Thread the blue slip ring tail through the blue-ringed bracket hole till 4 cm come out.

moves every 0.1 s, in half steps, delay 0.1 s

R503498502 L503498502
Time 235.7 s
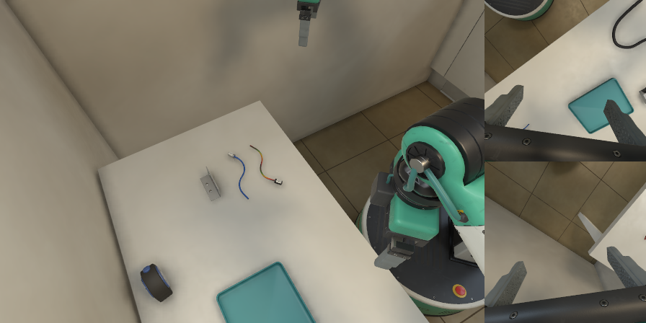C556 R534624432500600500468500405110e600599490 L550619297501600500469500405110e595603227

L498500508500502500500
L489504515500506500500e480510511
L471514530500510500500e459514527
L452524548500516500486e439524541
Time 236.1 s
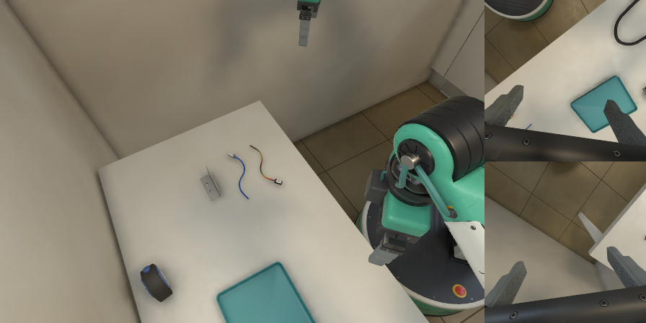C556 R534624433500600500468500405110e600599490 L547620299501600500466500406110e593604228

L437534565499524502500e429516552
L428542574499530502474e430496554
L424546576501532503500e434486555
L424548576501532503481e435498562
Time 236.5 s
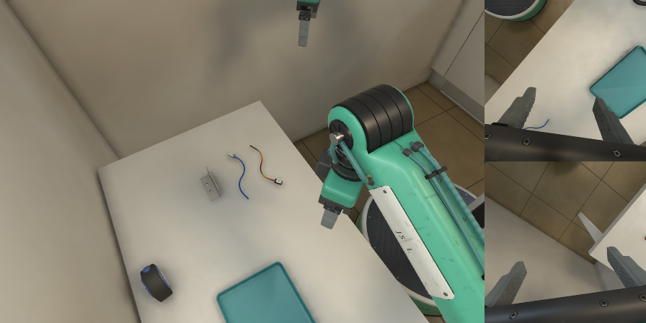C556 R534624433500600500468500405110e600599490 L532628313501600499449500414078e579606238

L424552576501532503500e433514572
L424556576502534501481
L425560575502536501500
L429564572501536503490
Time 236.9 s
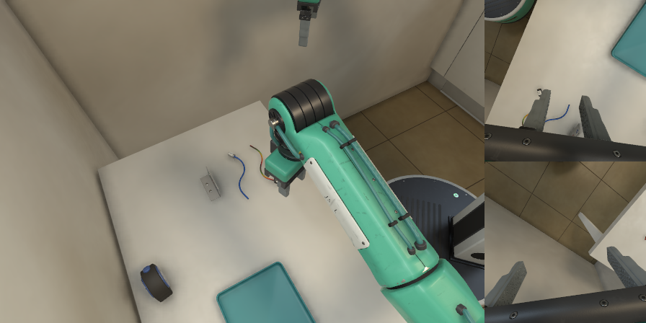C556 R534624433500600500468500405110e600599490 L515640330501600500429501430040e566608253

L430566570501536503500
L431570569501538503500
L438570564501536503500
L448566555499532502500
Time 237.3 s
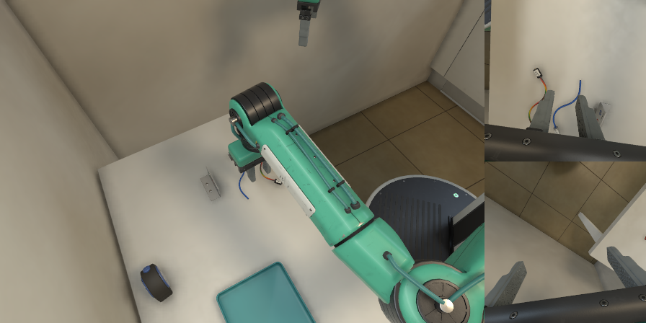C556 R534624433500600500468500405110e600599490 L499656345501600500412501452030e556615270

L461550540499526502500
L477532524501516503500
L489516512501508503500
hold
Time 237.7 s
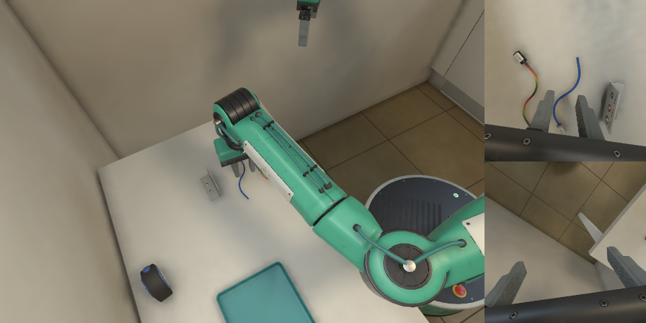C556 R534624433500600500468500405110e600599490 L491666353501600500406500467030e552618282

hold
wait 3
L504496500
hold
L503496502
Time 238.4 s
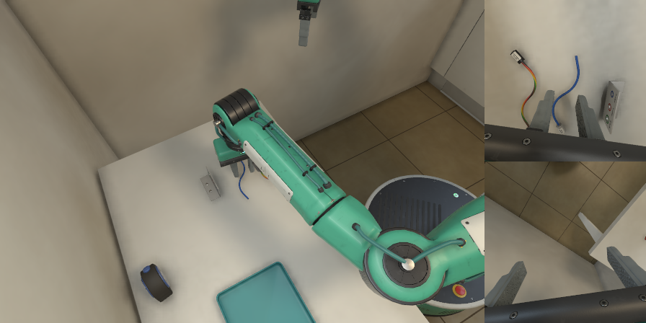C556 R534624433500600500468500405110e600599490 L491666353500600500405500468030e551619282

hold
hold
L497502489500498500486
L492512477502496501500
L491530472502494501500e505506491
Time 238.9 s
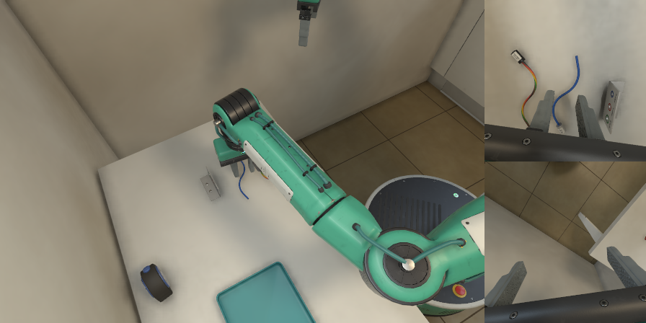C556 R534624433500600500468500405110e600599490 L491666352500600500405500467022e552619282

L490544473500492500500
L495544485
L500538496
L502526501
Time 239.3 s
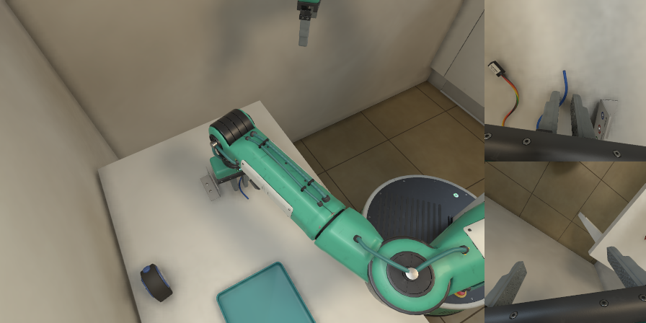C556 R534624432500600500468500405110e600599490 L488675347500600500407500463016e553621280

L502514501
L504506500
hold
hold
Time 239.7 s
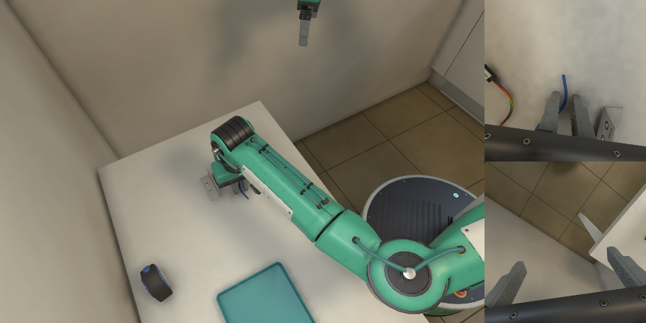C556 R534624433500600500468500405110e600599490 L488678347500600500407500463015e554623280

L503504499500500500485
hold
hold
hold
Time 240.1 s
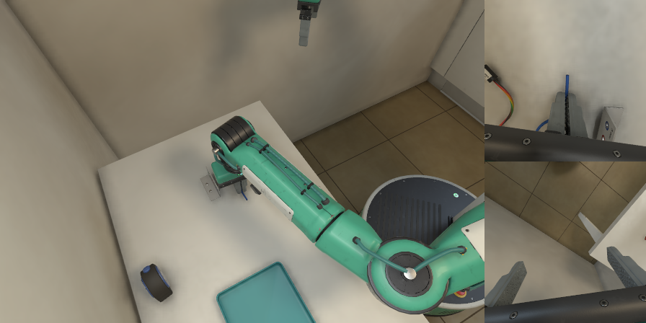C556 R534624433500600500468500405110e600599490 L488678347500600501407500463003e554623280

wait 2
L502496501500506500500
L502488501500516500500
L502484504499534502500
L501482505498552503500
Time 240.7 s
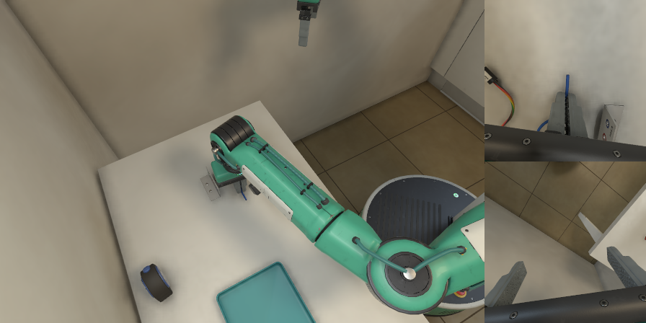C556 R534624433501600500468500405110e600599490 L488678347500600501405500469003e554623280

L500484507498562503500
L499488509498566503500
L497492510498566503500
L495492509496566502500e493488512
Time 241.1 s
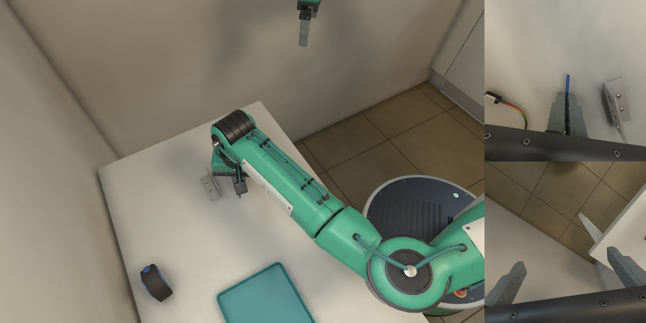C556 R534624433500600500468500405110e600599490 L488675348498600500400498506003e553621280

L494494506496566502500e490484513
L494494506496566502500
L495496504496566502500
L494496503496566502500
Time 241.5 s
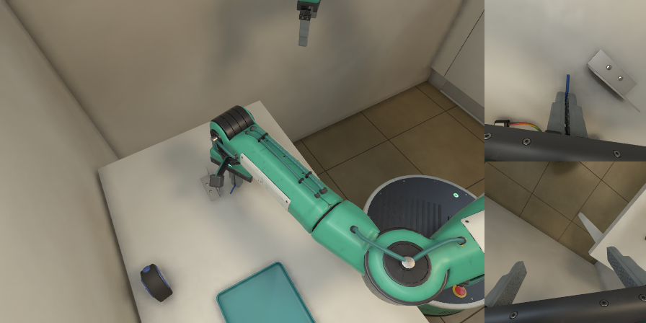C556 R534624433500600500468500405110e600599490 L486674350496600499420497559003e552618282

L495496501495564501500
L497498501495560501500
L498498499497544501500
L498498499499526502500
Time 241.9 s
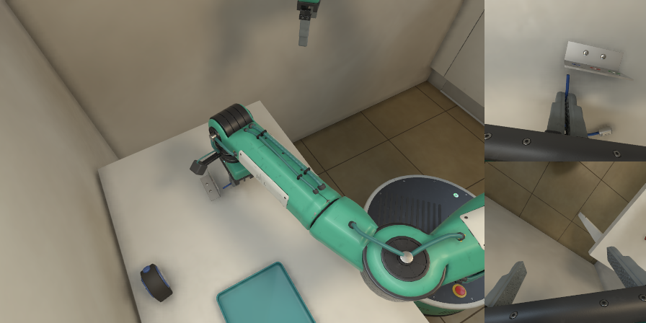C556 R534624433500600500468500405110e600599490 L485674350494600498457499590003e551617283

L500498500500512500500
hold
hold
hold
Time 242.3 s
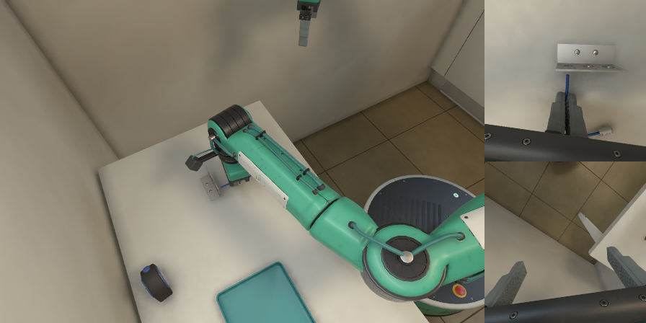C556 R534624433500600500468500405110e600599490 L484674350494600498468500595003e551617283

hold
L500496500499500502500
L497496498499498502500
L495496497
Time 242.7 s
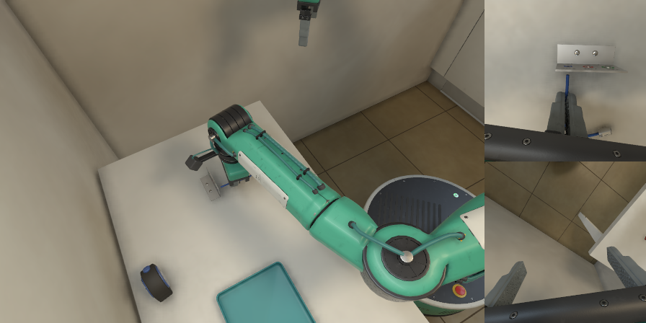C556 R534624433500600500468500405110e600599490 L484674350493600498468500595003e551617283

L493496496
L495496497
L495496497
L495498497
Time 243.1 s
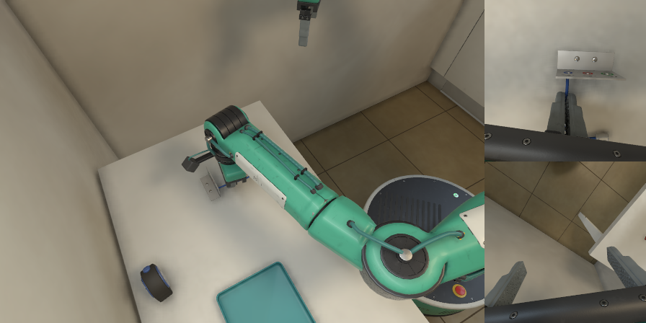C556 R534624433500600500468500405110e600599490 L482674349493600498467500595003e551616283

L495498497
L495496497
L493496496
L494496494
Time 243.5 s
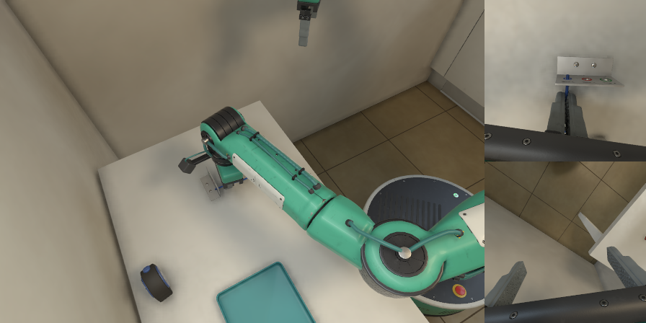C556 R534624433500600500468500405110e600599490 L480674348493600498467500595003e550616284

L493496496
L491496495
L493498496
L498498496
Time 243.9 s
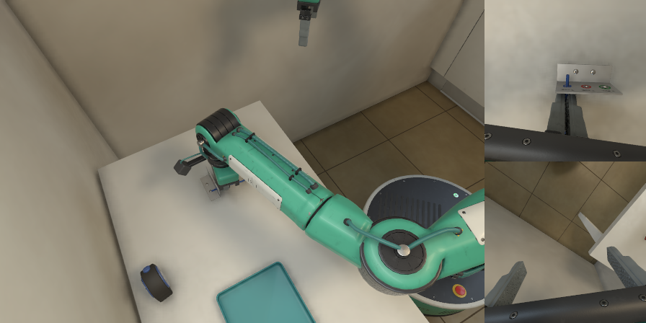C556 R534624433500600500468500405110e600599490 L478674347493600498467500595003e550616285

hold
hold
hold
hold
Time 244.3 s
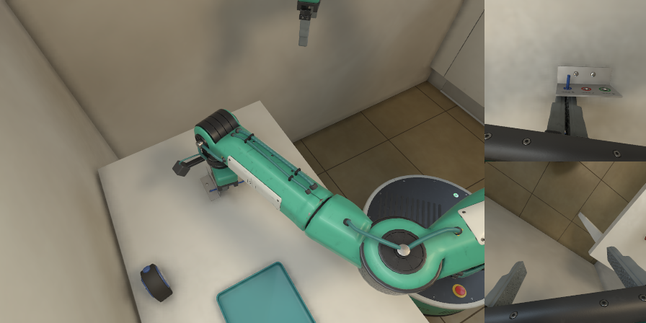C556 R534624433500600500468500405110e600599490 L477674347493600498467500595003e550616285

L502498501497500501511
hold
L502496501500500500500
hold
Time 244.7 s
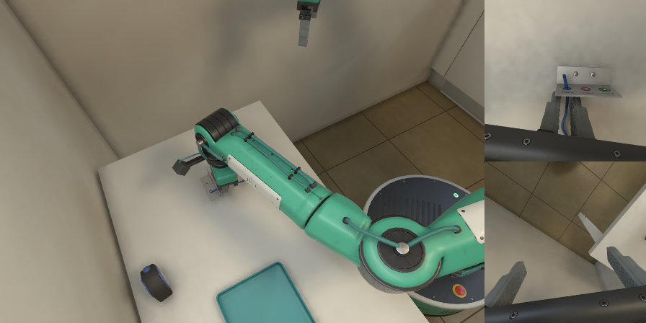C556 R534624433500600500468500405110e600599490 L477674347493600497467501595014e550616285

L504492500
L506484501
L503472502500498500506
L500462500501496498500
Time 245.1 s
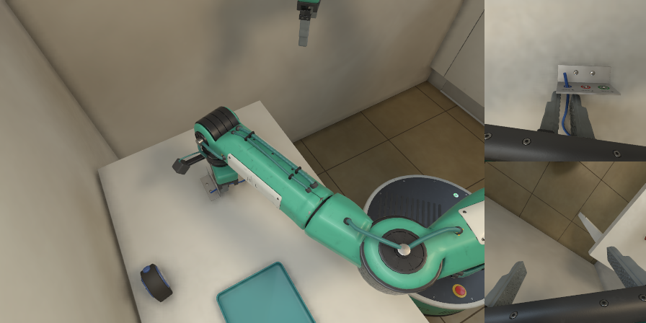C556 R534624433500600500468500405110e600599490 L478672347493600497467500594014e550615285

L492460498502492497513
L482468492501488494500
L475486488502486492500
L475510488502484492500
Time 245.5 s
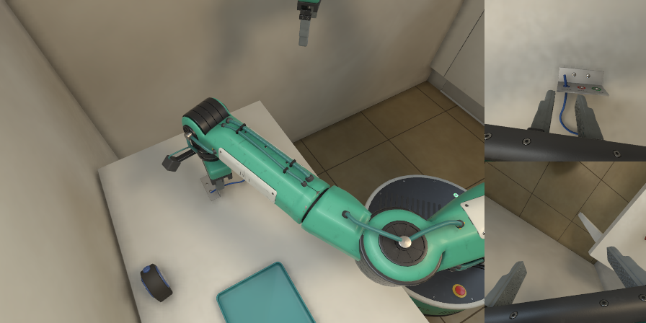C556 R534624433500600500468500405110e600599490 L474664345497600498461500592028e549612287

L481524489502488497500
L491528495e496508519
L499528497e497506514
L502526501
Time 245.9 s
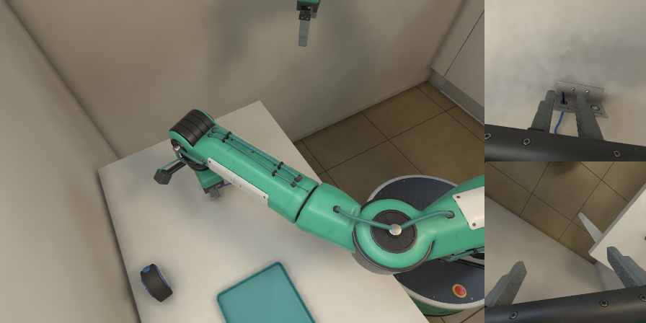C556 R534624433500600500468500405110e600599490 L470670344500600500454500589028e548613291

L503522502500500500500
L505516503
L504508500
L504502500
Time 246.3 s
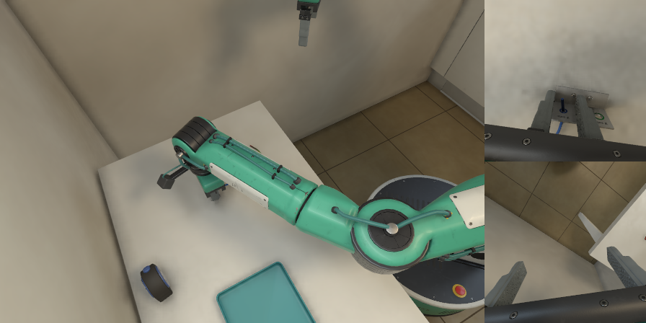C556 R534624433500600500468500405110e600599490 L470675344500600500455500589028e548615292

hold
hold
hold
L502498501500500500472
hold
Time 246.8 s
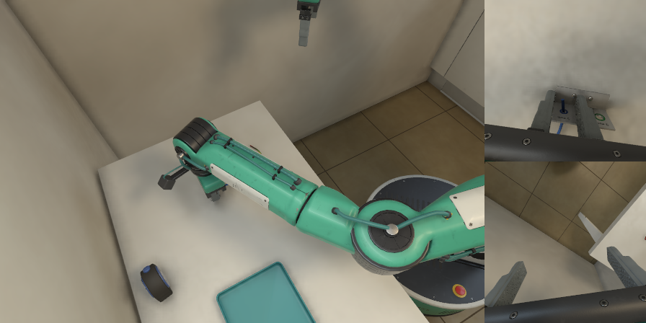C556 R534624433500600500468500405110e600599490 L471675344500600500455500589028e548615292

hold
hold
L503496499
L499496497
L493498496
